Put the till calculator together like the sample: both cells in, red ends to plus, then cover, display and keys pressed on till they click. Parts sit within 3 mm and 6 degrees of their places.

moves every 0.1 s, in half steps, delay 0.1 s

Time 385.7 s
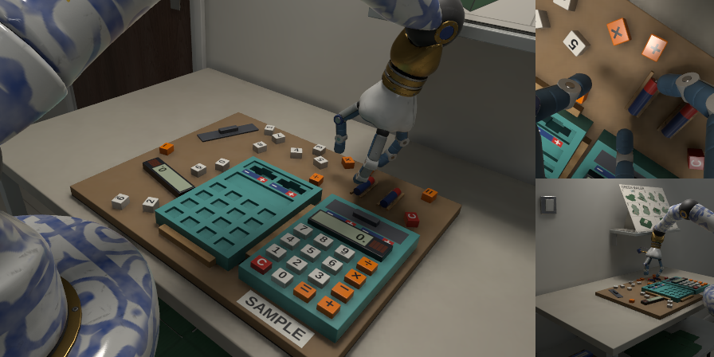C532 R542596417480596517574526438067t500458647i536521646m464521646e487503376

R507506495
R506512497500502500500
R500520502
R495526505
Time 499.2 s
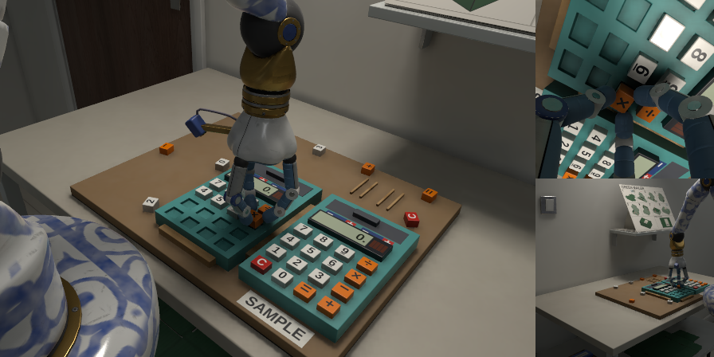C532 R499597382496599491565510576020t500482646i516509646m484508646e459471361

R500502498494500499500
R502502502488500499500
R500504504484500500500
R500504502t500502499i492496496
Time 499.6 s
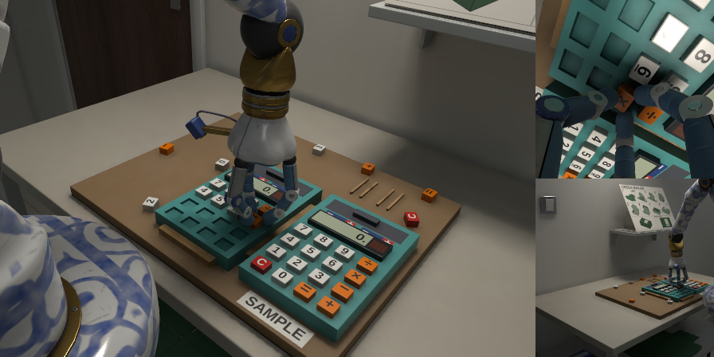C532 R499598382496599487564513575017t500486645i516509646m485508646e458472363

Rm506497497
hold
Ri494497497
Rt500501500i495498498m503497498
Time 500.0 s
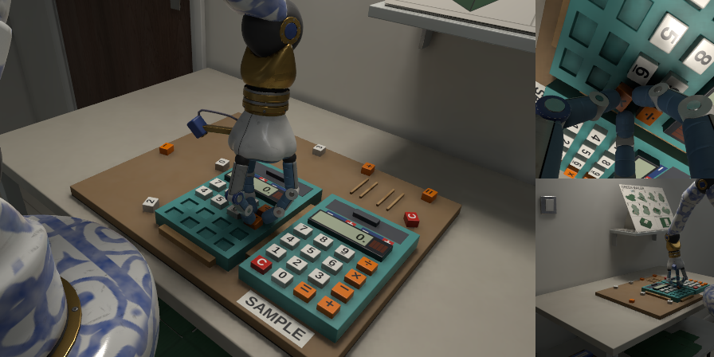C532 R499598382496598483564516575015t500486644i515508645m487508645e458474366

Ri499499500m501499500
R500500498t500499500i501500500m499500500
Ri501501500m498501500
Rt500497500i502501500m497501500
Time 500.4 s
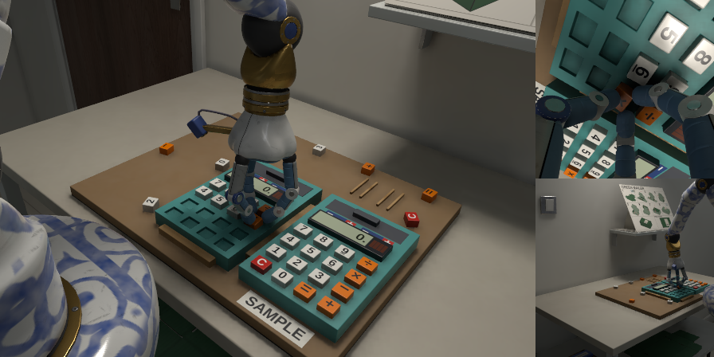C532 R499598382496598482564516575016t500486644i516508646m487509646e458474366

Ri502501500m497501500
R500498500t500497500i502501500
R500484500t500497500i502501500
R500472500t500499500i502501500
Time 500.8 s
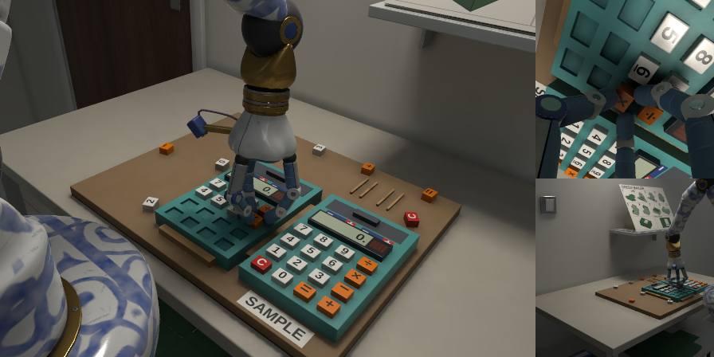C532 R499598382496598482564516575021t500484644i517509645m484510645e458474365

R500478500t500498501m499500500
Rt500497502i501501501m498501501
Rt500497502m498501501
Rt500497501m498501501
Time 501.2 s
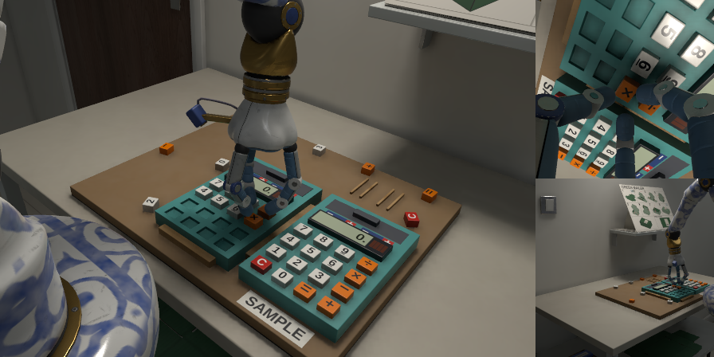C532 R499594382496598482564516575024t500481645i519510645m483510646e456472363

R500500496502500500500t500498501i500501501
R503504475520500498500
R507506457536500494500
R506510463525500493500
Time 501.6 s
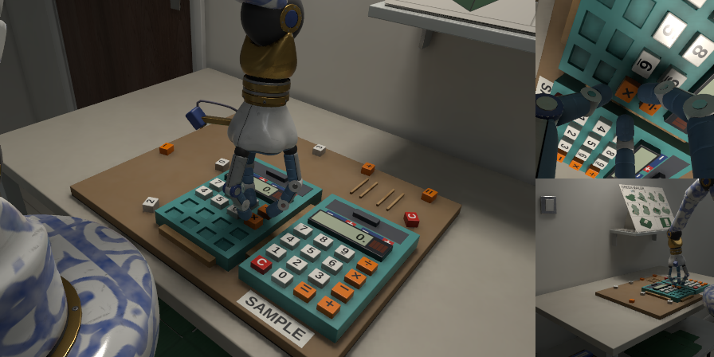C532 R499594381496599485564514575028t500478646i519511647m481511646e458470360

R501516488
R500524502
R502522500500500500500
R500496496i502503502
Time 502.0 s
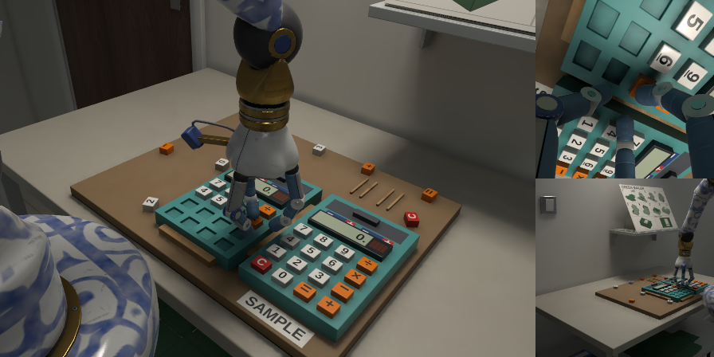C532 R500597377500600500564500576027t500478647i518509645m481511646e461467354

R500472496i503503504
R500472498
Ri500500501
Ri499499499
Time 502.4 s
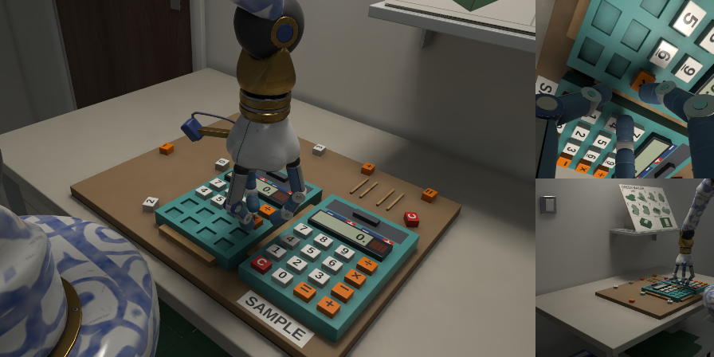C532 R500593376500600500565500576029t500478647i520512647m481511646e459465351

hold
R500498504500498500500e495502507
R500496520500486500500
R503496544500472500500
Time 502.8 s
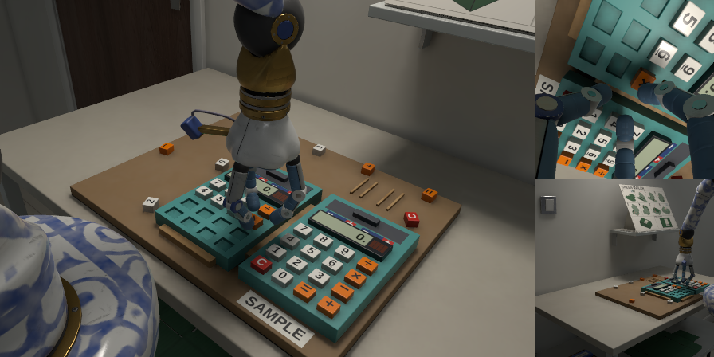C532 R500593376500600500564500577028t500478647i519511646m481511646e458465352

R505498576500450500500
R506500602500430500500
R506500614500424500500
R506500616502422500500
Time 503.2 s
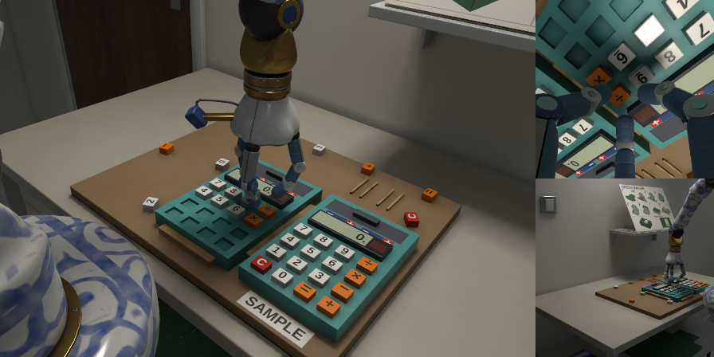C532 R501593392500600499533501594028t500478647i519511646m481511646e459469358

R508500614502422502500
R508500616502422502500
R506500616502422500500e518550550
R506500616502422500500
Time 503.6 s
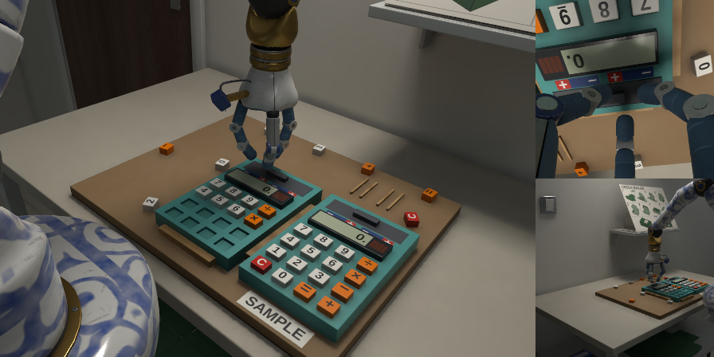C532 R502592417499600499474501597028t500478647i519511646m481511646e464478368

R506500616502422500500
R508500616502422500500
R506500616502422500500
R505504612502426500500
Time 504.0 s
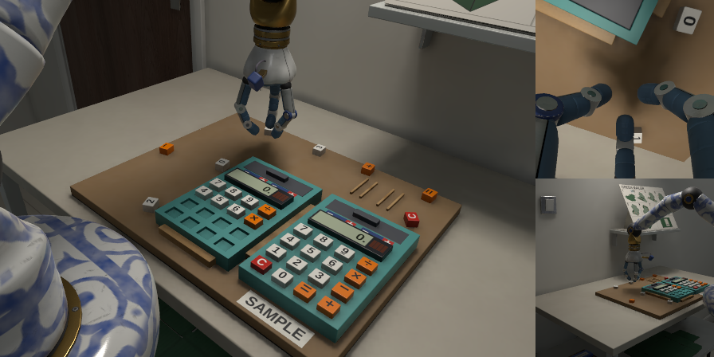C532 R503592443500600499425501566028t500478647i519511646m481511646e469492380

R504516588502442500500
R503524558502462500500
R501518528502480500500
hold
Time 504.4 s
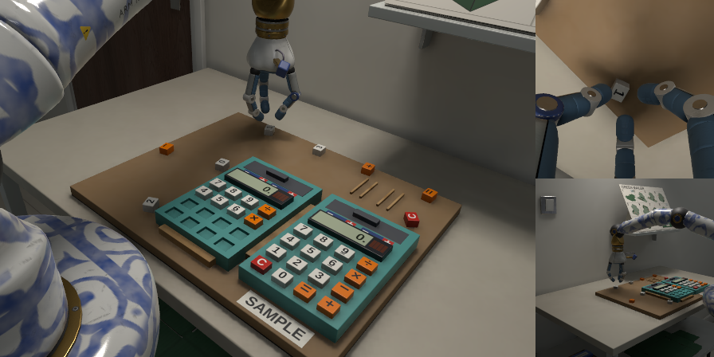C532 R504595462500600498404500527028t500478647i519511646m481511646e473514389

R502500502
R502500500502500500500
R500500500
hold
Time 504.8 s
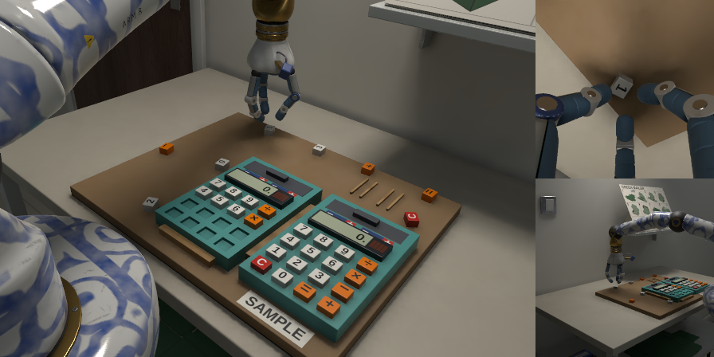C532 R504596463500600499403500524028t500478647i519511646m481511646e473515390

hold
hold
R502518502
R502534504500502500500
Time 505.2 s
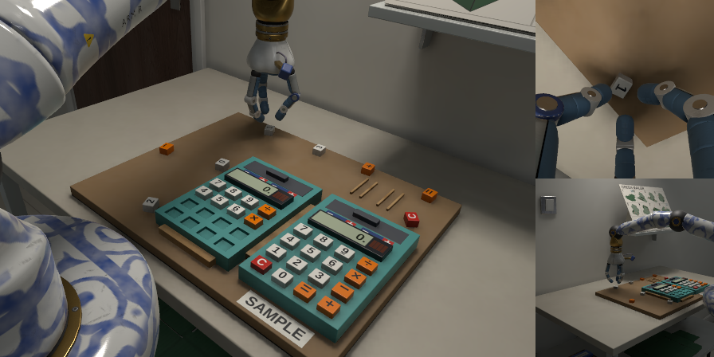C532 R504596463500600500403500524028t500478647i519511646m481511646e473515390

R500534502
R500524500
R500514498
hold
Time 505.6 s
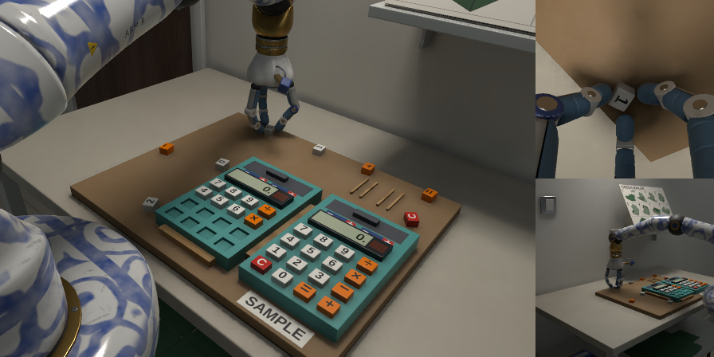C532 R504603463500600500403500525028t500478647i519511646m481511646e474519391

hold
R500498500
Rt500503500i498499500m502498500
R500498500t500505500i496498500m504497500
Rt500505500
R500498498t500505500i496498500m504498500
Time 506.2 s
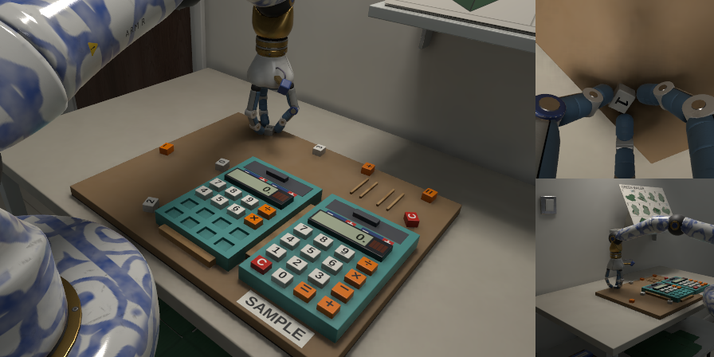C532 R504603463500600500403500525024t500480647i518510646m483510647e474520391

Rt500503499i497498499m503498499
Rt500505497i493496496m507496496
R500496500t500506496i491494495m509495495
R500474500i492495496
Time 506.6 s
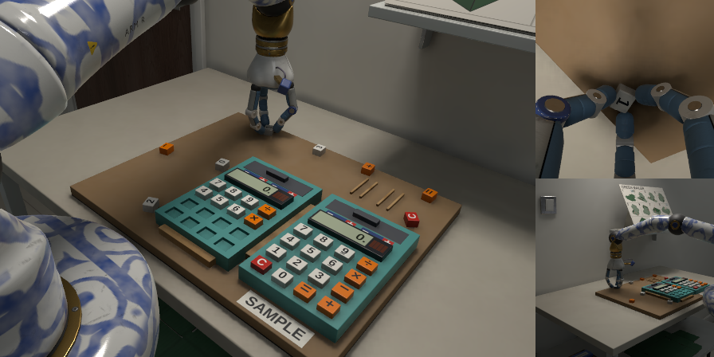C532 R504603463500600500403500525021t500482647i517510647m484509647e474519391

R500452498500502500500m507496496
R492450481500514500500
R483462458502532500500
R469478427504560500500
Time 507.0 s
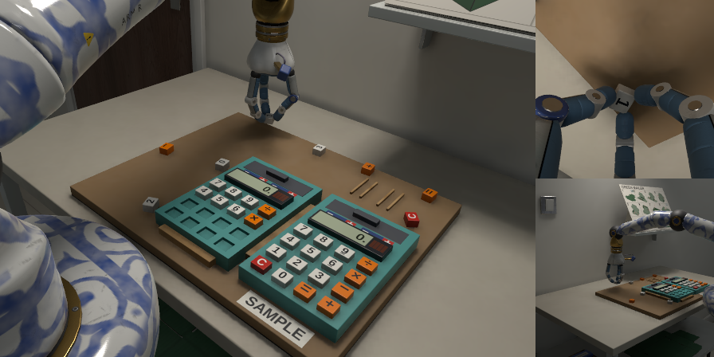C532 R503595462500600500404500530020t500482646i516509646m485509646e473512389

R458490400504582502500e454382449
R452496387504590503500e447394444
R452498385504592503500e449410444
R452500387503592506500e451426445
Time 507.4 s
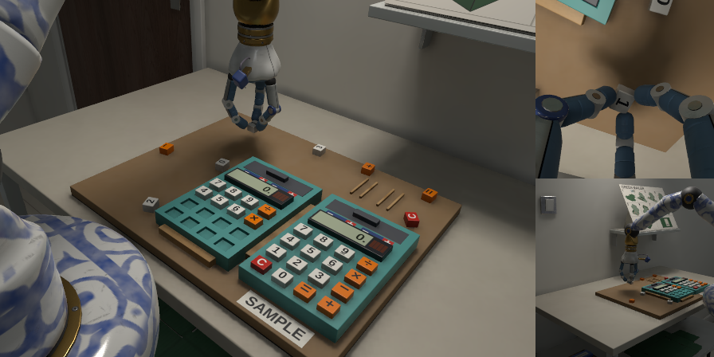C532 R495592442500600504434497575020t500482646i516509646m485509646e464487378

R452500387503592506500
R452500387503592506500
R450500387503592508500
R451500389503590510500
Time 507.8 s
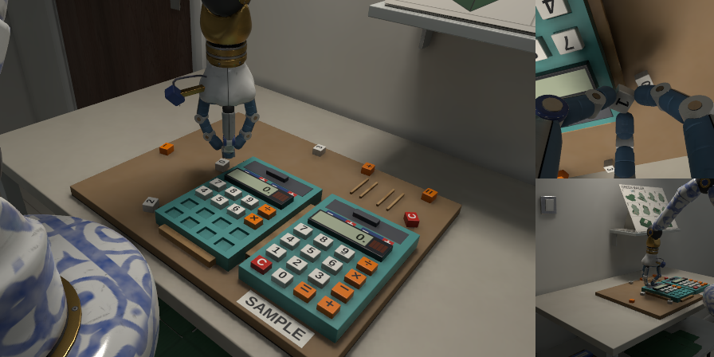C532 R485592418501600508498492600020t500482646i516509646m485509646e454472364

R453500393503586510500
R464504416501568508500
R475508447501544506500
R489516475498522502500
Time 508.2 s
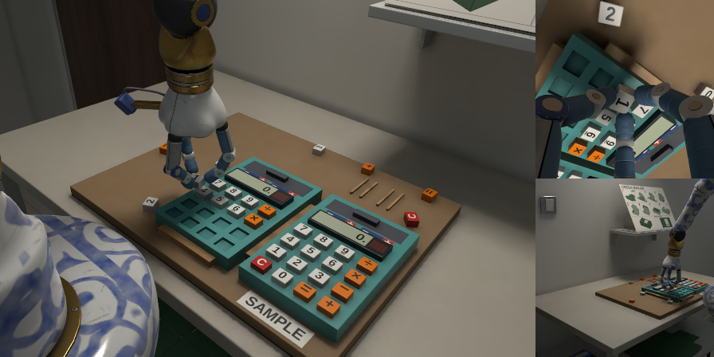C532 R476593395500599511557491582020t500482646i516509646m485509646e448463351

R497520490
R498516498
R500504500500500502500
hold
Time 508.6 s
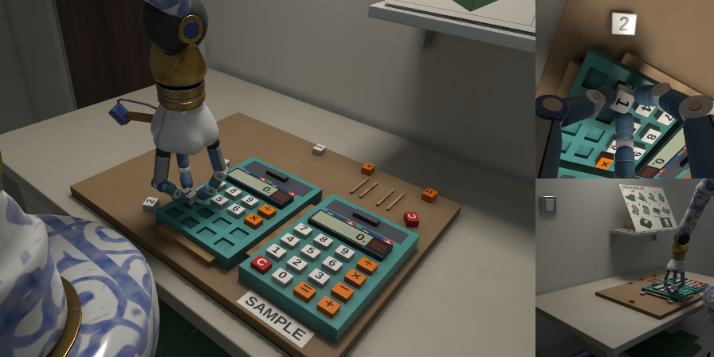C532 R474596392500599511564492576020t500482646i516509646m485509646e449464352

hold
R500504500502506500500
R500506500504510502500
R500506500
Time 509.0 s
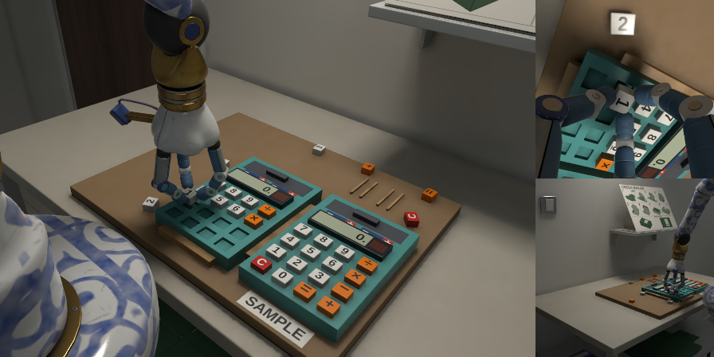C532 R474596392500599512566491574020t500482646i516509646m485509646e449464352

R502506500
R500504500498500500500
R500502498494500501500t500506498i491496496
R500502502490500501500
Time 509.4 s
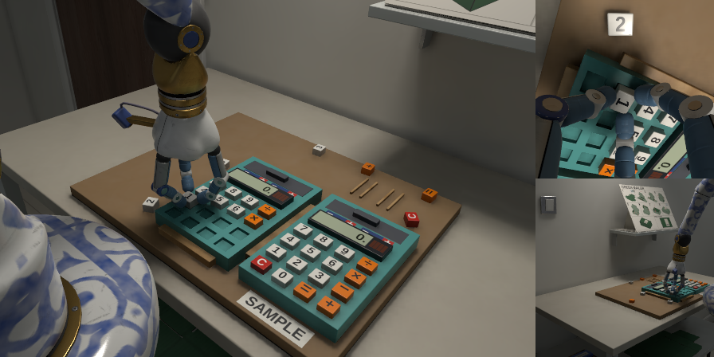C532 R474598392499599512568492573020t500482646i516509646m485509646e450464353

R500504504486500500500
R500502504488500499500
hold
Rm506495497
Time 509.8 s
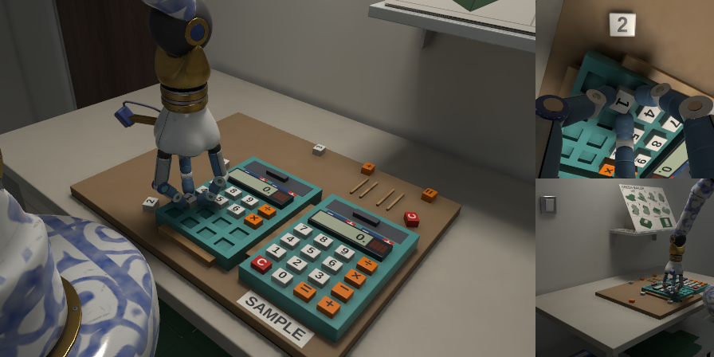C532 R474598392499600504568498573020t500482646i516510646m484509646e447466357

hold
Rt500504498i494496497m505497498
R500502500t500502499i498499499m502499499
Rt500499500i501500500m500501500
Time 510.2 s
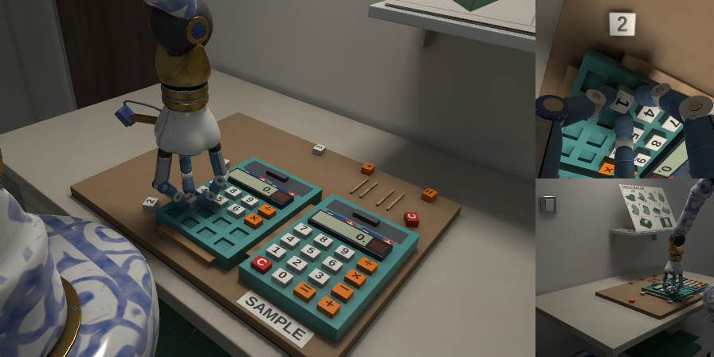C532 R474598392499600503568498573020t500482646i516510646m484509646e447467357

Rt500499500i501501500m499501500
Rt500498500i502501500m499501500
R500498500t500498500i502501500m498501500
R500494500
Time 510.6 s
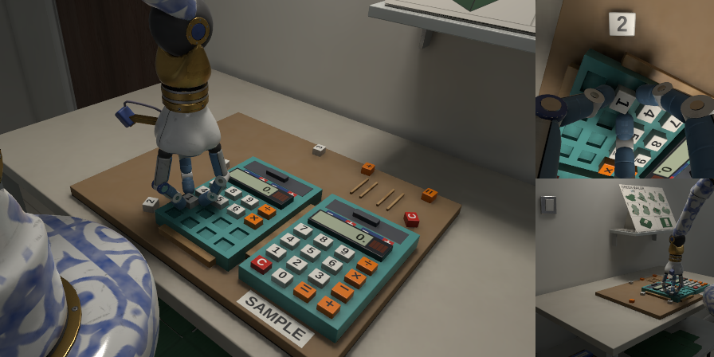C532 R474598392499600503568498573024t500481647i518510647m483510646e447467357

R500484498t500498500
R502476496
R504482479496500500500
R506494463492500499500
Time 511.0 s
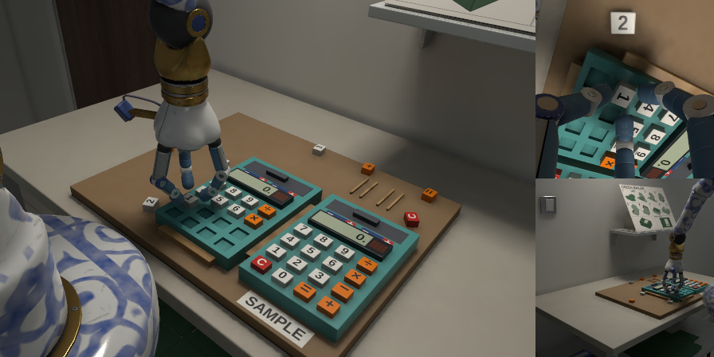C532 R475595392499600504568498573028t500478647i519511647m481511646e446465355

R507508473
R503518490
R500524500
R500520500
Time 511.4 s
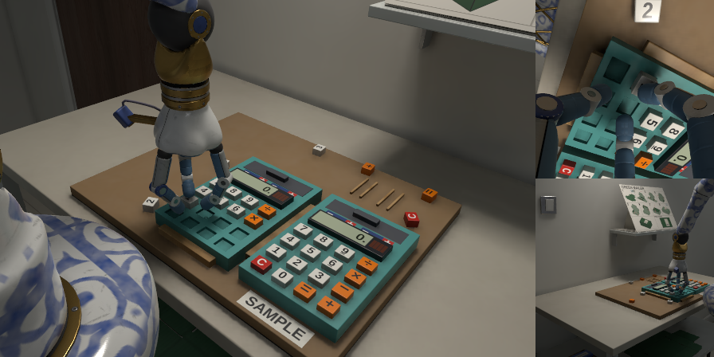C532 R476596387500600500568500573028t500478647i519511646m481511646e447465354

R500494498
R500470496i503502504
R500472498
R500486500i500500501m499501500
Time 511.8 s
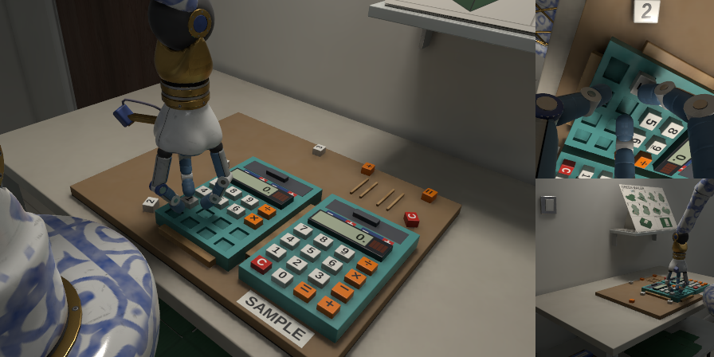C532 R475594387500600500568500573028t500478647i519511647m481511646e446464352

Ri500500499e492502503
R500500500
Ri500500499
R500500500500498500500t500497500i502501500m498501500
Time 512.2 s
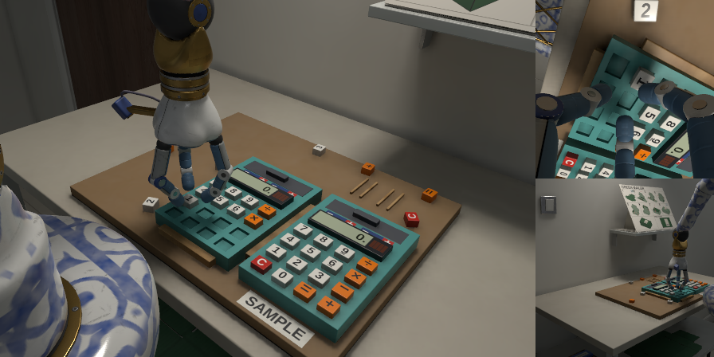C532 R475593387500600500568500573029t500478647i520511647m480511646e445463352

R496498502500486500500t500495500i504502500m496502500
R491496507500466500500
R483498510500440500500
R477500513500416500500
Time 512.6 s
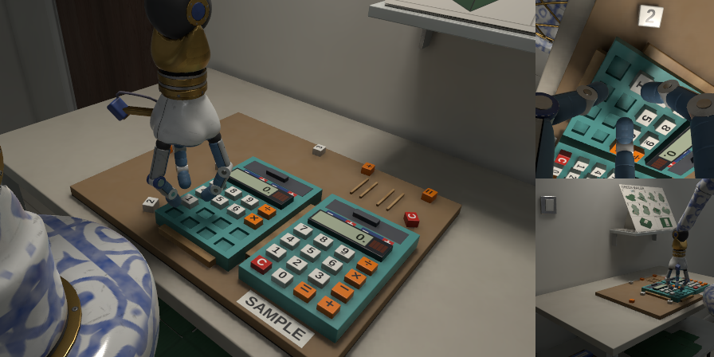C532 R474592387500600500559500581036t500474647i523513646m478513646e445463351

R476500515500408500500
R474498515500406502500
R474500515500406502500
R476500515500406500500
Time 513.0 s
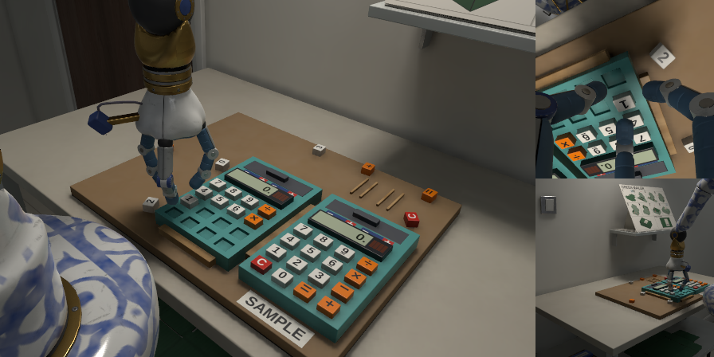C532 R469592390500600500496500600038t500473647i524513646m477514646e447463350

R474500515500406500500
R474500515500408500500
R476500515498408502500e500502504
R476500515498406502500
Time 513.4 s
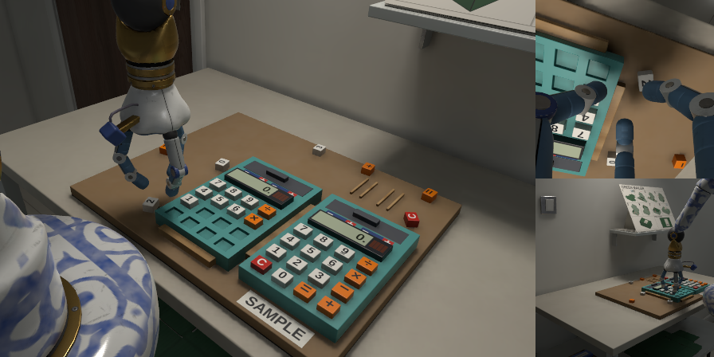C532 R463592394501600500431500573038t500473647i524513646m477514646e448463350

R474500515500406500500
R475502513502410500500
R481514510500430502500
R487524508500454502500
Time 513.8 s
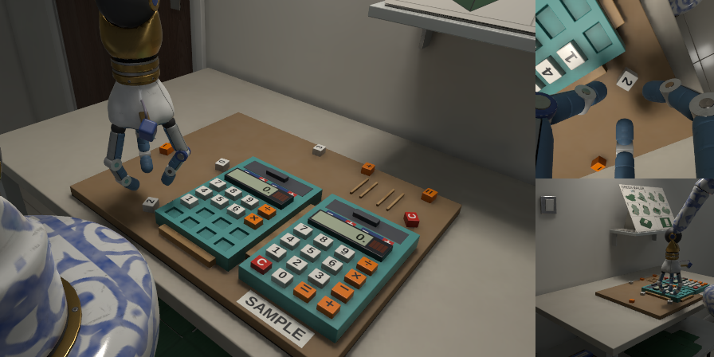C532 R458593397501600500401501511038t500473647i524513646m477514646e449464351

R494518503500478500500
R498506500
hold
hold
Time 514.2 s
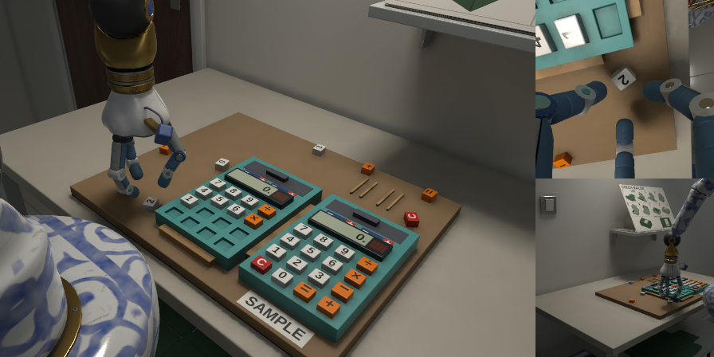C532 R456596398501600500401500489038t500473647i524513646m477514646e450465354

R502518500
R502534502500502500500
R502532502
R500522500
